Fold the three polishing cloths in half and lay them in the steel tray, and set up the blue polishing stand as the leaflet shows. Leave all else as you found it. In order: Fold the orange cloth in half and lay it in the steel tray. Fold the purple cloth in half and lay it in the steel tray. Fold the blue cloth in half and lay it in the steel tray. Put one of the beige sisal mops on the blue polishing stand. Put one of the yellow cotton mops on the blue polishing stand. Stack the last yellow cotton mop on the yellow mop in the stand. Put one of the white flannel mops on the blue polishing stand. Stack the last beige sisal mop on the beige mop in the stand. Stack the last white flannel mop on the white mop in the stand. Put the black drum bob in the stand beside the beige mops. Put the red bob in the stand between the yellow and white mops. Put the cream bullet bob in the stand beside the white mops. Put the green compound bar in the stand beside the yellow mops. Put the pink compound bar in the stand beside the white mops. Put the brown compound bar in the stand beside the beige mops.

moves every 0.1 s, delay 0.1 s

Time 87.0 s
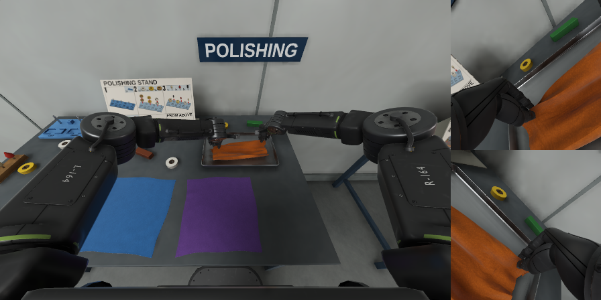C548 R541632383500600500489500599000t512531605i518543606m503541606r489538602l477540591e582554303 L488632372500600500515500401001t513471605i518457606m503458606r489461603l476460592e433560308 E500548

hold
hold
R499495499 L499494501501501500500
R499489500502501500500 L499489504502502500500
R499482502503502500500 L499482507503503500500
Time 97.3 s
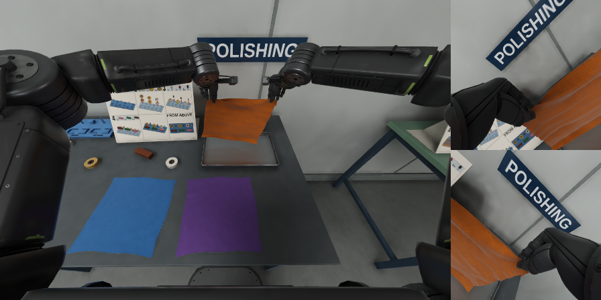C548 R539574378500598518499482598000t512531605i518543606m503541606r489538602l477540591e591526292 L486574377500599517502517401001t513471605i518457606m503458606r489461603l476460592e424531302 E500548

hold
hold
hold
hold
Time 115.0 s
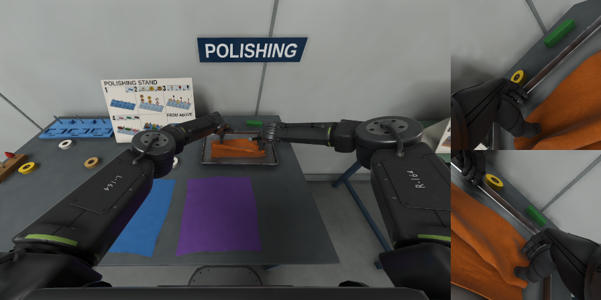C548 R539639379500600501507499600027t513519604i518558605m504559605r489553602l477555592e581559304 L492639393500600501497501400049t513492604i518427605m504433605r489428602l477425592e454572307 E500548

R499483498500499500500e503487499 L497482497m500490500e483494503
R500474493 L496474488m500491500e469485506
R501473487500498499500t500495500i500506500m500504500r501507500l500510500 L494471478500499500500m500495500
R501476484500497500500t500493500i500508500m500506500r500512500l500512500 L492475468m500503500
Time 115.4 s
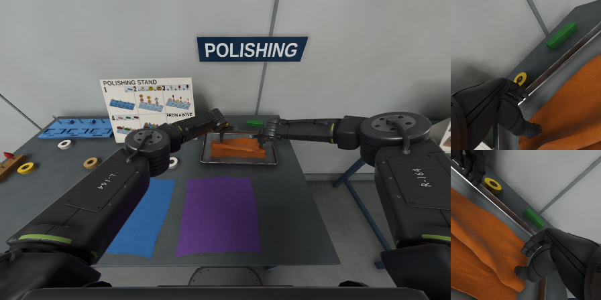C548 R539634378500600501506499600025t513520604i518558605m504559605r489553602l477555592e582555303 L491635392500600501497501400056t513494605i518427605m504423605r489426602l477425592e449570307 E500548

R502481482500496500500 L491480463499498500500m500505500r500501500
R502484482499496500500r500507500l500505499 L491484462499498500500
R502487482499496500500 L491486463499498500500
R502488484499497500500 L492487466499498500500
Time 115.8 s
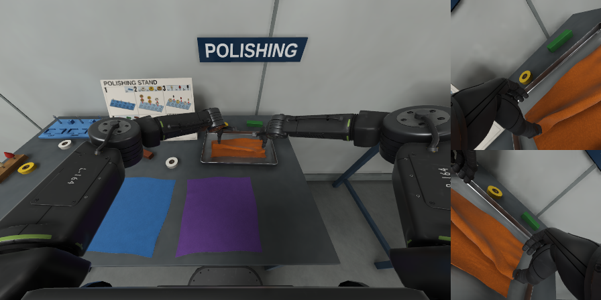C548 R540627373500600501503499600039t513514604i518565605m504565605r489565602l477567592e588550300 L489627381500600501499501400054t513494605i518427605m504427606r489427602l477425592e434563308 E500548

R502490485499497500500 L493489470
R502491488 L494491476
R500493491 L496494483499499500500e491493498
R500496495 L497496490
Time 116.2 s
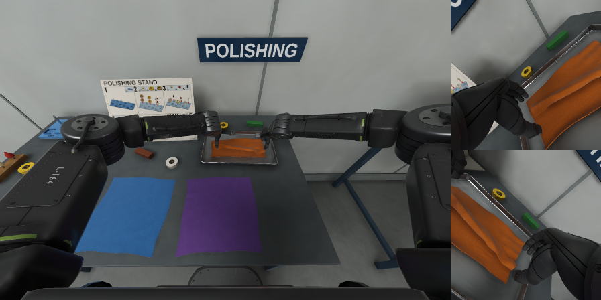C548 R541624368500600500499500600039t513513604i518566605m504565605r490566602l477568591e592548297 L487624371500600501501501400054t513494605i518427605m504427606r489427602l477425592e425560306 E500548

hold
hold
hold
R498502496t500505500i500495500m500496500r500495500l500495500 L499503495t500497500i500505500m500505500r500505500l500505500
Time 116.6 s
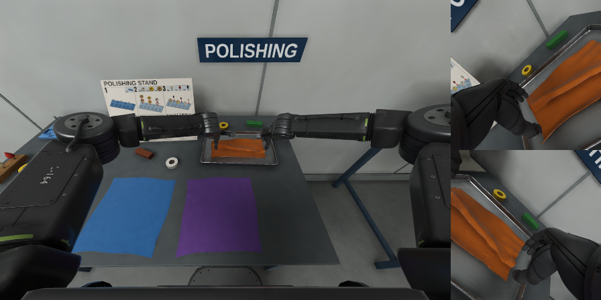C548 R541623367500600500499500600039t513513604i518566605m504565605r490566602l477568591e593548297 L486623369500600500502500400054t513494605i518427605m504427606r489427602l477425592e424559306 E500548

R497506493500501500500 L499507491500499500500t500491500i500511500m500511500r500511500l500510500
R496510490500502500500t500502500i500499500m500500501 L498512486500498500500t500490500i500512500m500512500r500512500l500511500
R495513488500503500500t500506499i500498500m500499500 L498516483500497500500t500491500i500512500m500513500r500512500l500510500
R495513488500503500500t500501500i500499500m499500500 L498520483t500490500i500505500m500506500r500505500l500504500
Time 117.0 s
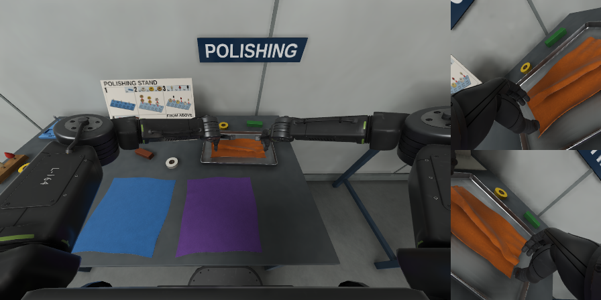C548 R540626365500600500500500600033t513517604i518562605m504563605r490561602l477563591e593549297 L486626366500600500503500400035t513486605i518438605m504438606r489438602l477436592e423560306 E500548

R495513489500503500500t500505500i500497500m500498500 L498522484500498500500t500496500i500505500m500505500r500505500l500504500
R496512491t500498500i500499500 L499524489t500495500r500502500l500503500
R498510495 L499525493t500496499
R499507497i500501500 L499521497t500491498i500504499m500503499e504509500
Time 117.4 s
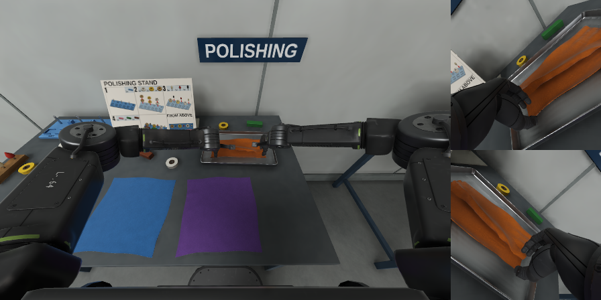C548 R539630362500600500503500600028t513520604i518560605m503561605r490561602l477563591e593552297 L485634361500600500506500400022t513479605i518444605m504444606r489444602l477441592e422564305 E500548

R500504499e497502502 L499515498t500498500i500501500m500500499
R500502499e497500502 L500507499i500499500
Re497499502 Lm500499500
Li500499500
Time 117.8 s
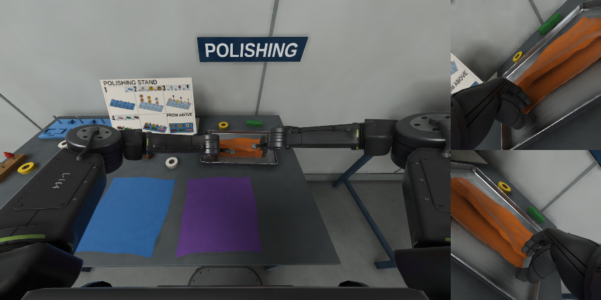C548 R539632362500600500503500600030t513518604i518561605m503561605r490561602l477563591e592552297 L485639361500600500506500400018t513476605i518445605m504445605r489444602l477442592e423566305 E500548

L499500499
hold
Lt500496499i500502500m500502500r500503500l500503500
Lt500494499i500505500m500504500r500505500l500505500
Lt500494500m500504500r500505500l500505500
Li500505500m500504500r500505500l500506500
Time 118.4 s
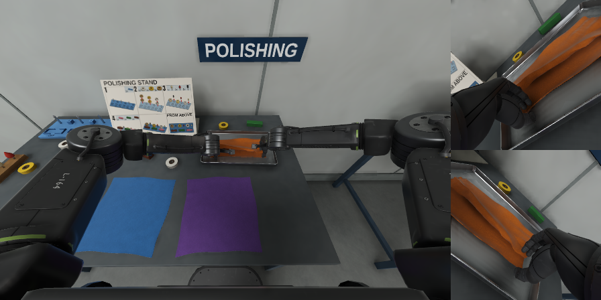C548 R539632362500600500503500600030t513518604i518561605m503561605r490561602l477563591e592552298 L485639361500600500506500400012t513472604i518448605m504448605r489448602l477446592e423567305 E500548

Lt500497500i500505500m500504500r500505500l500506500
Lt500495500i500505500m500504500r500505500l500506500
Li500505500m500505500r500505500l500506500
Lt500496500i500505500m500505500r500505500l500506500
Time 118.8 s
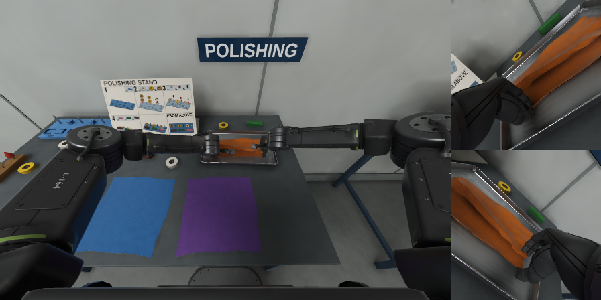C548 R539632362500600500503500600030t513518604i518561605m503561605r490561602l477563591e592552298 L485639361500600500506500400002t513468605i518453606m504452605r489453602l477453592e423567305 E500548

Lt500495500i500506499m500505500r500505500l500506499
Lt500494499i500507498m500505500r500505500
Lt500492499m500505500r500505500
Lt500496499i499505499
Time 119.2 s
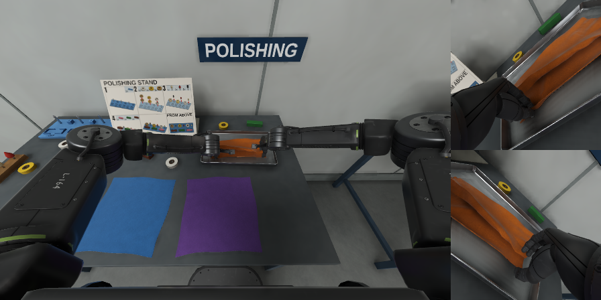C548 R539632362500600500503500600030t513518604i518561605m503561605r490561602l477563591e592552298 L485639361500600500506500400000t513467606i519456606m504457606r489459602l476459591e423567305 E500548

Lt500491497m500502498
Lt501484495i498509497m500504498
Lt501482495i499509497m500504498
hold
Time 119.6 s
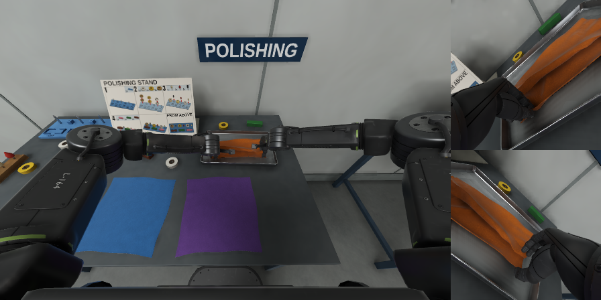C548 R539632362500600500503500600030t513518604i518561605m503561605r490561602l477563591e592552298 L485639361500600500506500400000t513466606i518457606m503458606r489462602l476460591e423567305 E500548

Lt501483494
Lt501483494i498510496m501505497
hold
hold
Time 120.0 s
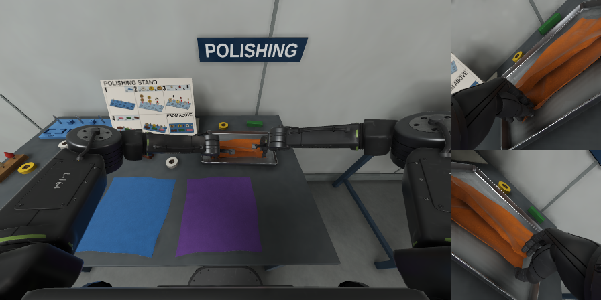C548 R539632362500600500503500600030t513518604i518561605m503561605r490561602l477563591e592552298 L485639361500600500506500400000t513465606i519456606m503459606r489462602l476460591e423567305 E500548

Lm500505498
hold
L500498499
L500496499
L500492500
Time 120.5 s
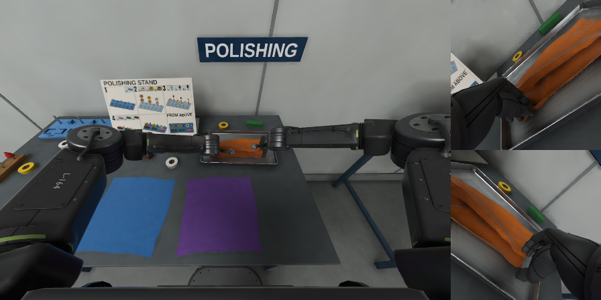C548 R539632362500600500503500600030t513518604i518561605m503561605r490561602l477563591e592552298 L485639361500600500506500400000t513464606i518455606m503459606r489462602l476460591e423567305 E500548

L499489501
L499486501
L500486501
L500487501
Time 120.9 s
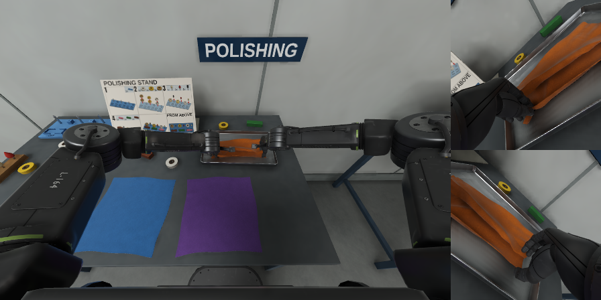C548 R539632362500600500503500600030t513518604i518561605m503561605r490561602l477563591e592552298 L485636362500600500506500400000t513464606i518455606m503459606r489462602l476460591e423565305 E500548

L500489501
L499492500
hold
hold
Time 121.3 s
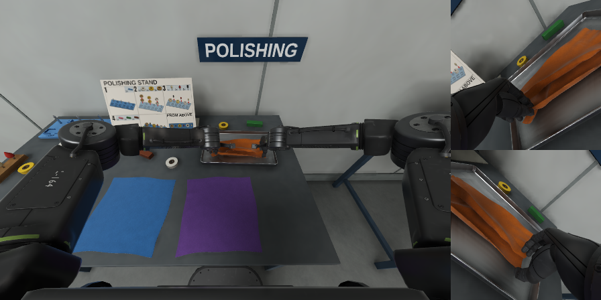C548 R539632362500600500503500600030t513518604i518561605m503561605r490561602l477563591e592552298 L485632362500600500506500400000t513464606i518455606m503459606r489462602l476460591e422563305 E500548

L500499499
hold
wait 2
R499499498503500500500 L499497500
R499500498506500499500 L499494500
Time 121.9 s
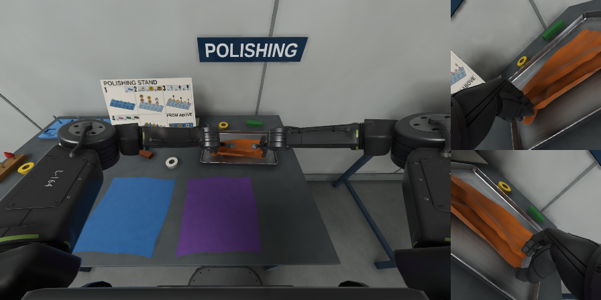C548 R539632362500600500503500600030t513518604i518561605m503561605r490561602l477563591e592552298 L485632362500600500506500400000t513464606i518455606m503459606r489462602l476460591e422563305 E500548

R498501498510500499500 L500489501500501500500
R497502498513500499500 L500487502500502500500
R497502498514500500500 L500485503
R497502498514500500500 L499485503500502500500
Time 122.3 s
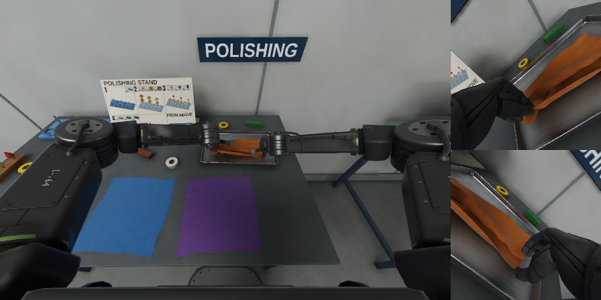C548 R538632362501599512503488599030t513518604i518561605m504561605r490561602l477563591e594554297 L486628363500600500504500400000t513464606i518455606m503459606r489462602l476460591e422562305 E500548

R497501498512500500500 L499487502
R498501498509500500500e501507499 L500491501
R498500499 L500495500
R499500499503500500500
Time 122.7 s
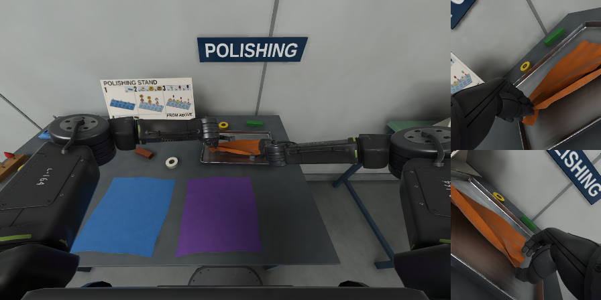C548 R538633362501597525503475597030t513518604i518561605m504561605r490561602l477563591e595559296 L485624364500600500503500400000t513464606i518455606m503459606r489462602l476460591e421560305 E500548

hold
hold
R500499499
Rt500502500i500498500m500497500r500497500l500496500 L499499499
R499500499t500504500i500496500m500495500r500495500l500494500
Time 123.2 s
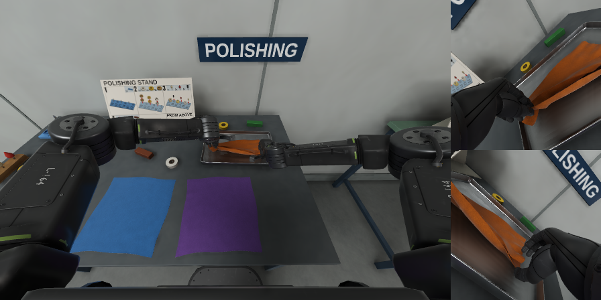C548 R538633362501597526503474596030t513518604i518561605m504561605r490561602l477563591e595559296 L486624364500600500503500400000t513464606i518455606m503459606r489462602l476460591e422559305 E500548

R499502499i500496500m500495500r500495500
R499505498t500503500i500496500m500495500r500495500l500495500
R499506497t500503500i500496500m500495500r500496500
R499507497i500496500
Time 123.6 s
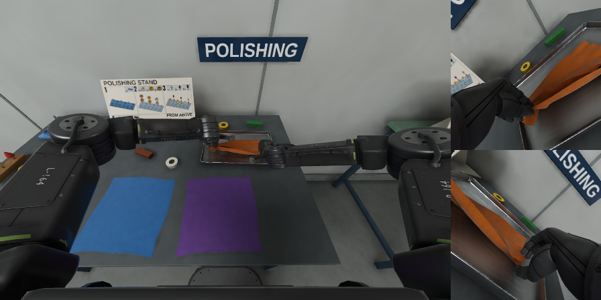C548 R538634362501597526503474596021t513522604i518556605m504555605r490555602l476556592e594559296 L485624364500600500503500400000t513464606i518455606m503459606r489462602l476460591e421559305 E500548

R498508498t500503500i500497500m500498500
R499508498t500503500
R499507499t500502500m500499500
R499506499t500506499i500496499m500498499
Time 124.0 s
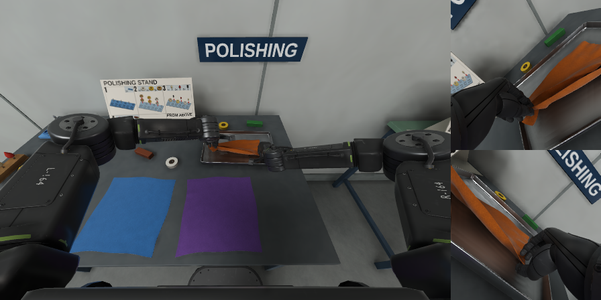C548 R537637361501597526503474596015t513525604i518552605m504552605r490553602l476555592e594561296 L485624364500600500503500400000t513464606i518455606m503459606r489462602l476460591e421559305 E500548

R499504499t500499500i501500500m500500499
Rt500503499i500498499m500500499
Rt500499501i500502501m500502501
Rm500501501
hold
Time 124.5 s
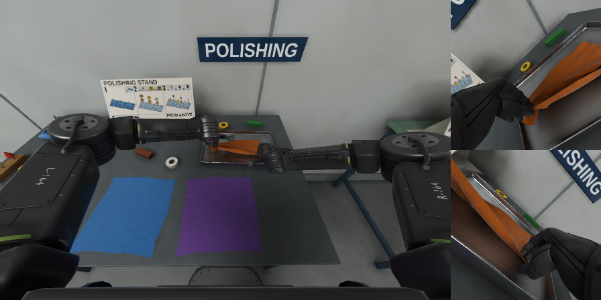C548 R537638361501597526503474596012t513527604i518552605m504552605r490553602l476555592e593563296 L485624364500600500503500400000t513464606i518455606m503459606r489462602l476460591e421559305 E500548

hold
R500499500499500500500t500502500i500496500m500497500r500497500l501497500
Rt500505500i500494500m500495500r500495500l501495500
R500500501498500500500i500493500m500495500r500494500l500495500
R500500502498500500500t500505500i500493500m500495500r500494500l500495500
R500500503497500500500t500505500i500493499m500495500r500494500l500495500
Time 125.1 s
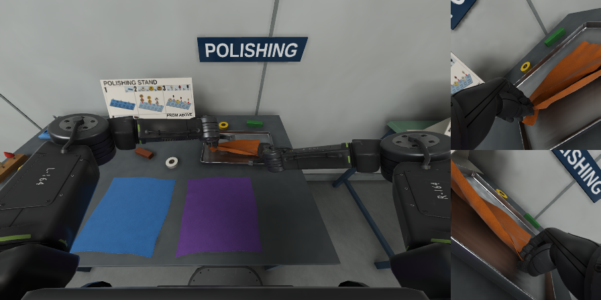C548 R537638362501597525503475597004t513531605i518547606m504548605r490549602l477551592e593562296 L485624364500600500503500400000t513464606i518455606m503459606r489462602l476460591e421559305 E500548

R500499503497500500500t500505500i500493498m500495500r500494500l500495500
Rt500506500i500494498m500494500r500494500l500495500
Rt500507499m500494499r500495499l500495500
R500500500499500500500i499498499m500498499l500495500
